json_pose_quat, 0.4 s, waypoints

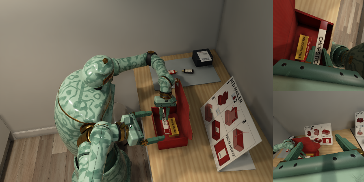R 398 -281 445, 88 37 -29, 36 -93 -8, 110. L 451 12 121, -10 -44 -89, -98 -13 17, 23. Base. Camera 399 -860 1225, -7 70 -71, 100 1 -8
{"right": {"position": [0.398, -0.281, 0.445], "rotation": [0.141, -0.794, -0.125, -0.578], "gripper": 0.110}, "left": {"position": [0.451, 0.012, 0.121], "rotation": [0.207, 0.745, -0.625, 0.109], "gripper": 0.023}, "base": [0.000, 0.000, 0.000]}

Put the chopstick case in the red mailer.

{"right": {"position": [0.398, -0.282, 0.445]}, "left": {"position": [0.450, 0.009, 0.090], "rotation": [0.207, 0.745, -0.624, 0.109], "gripper": 0.017}}
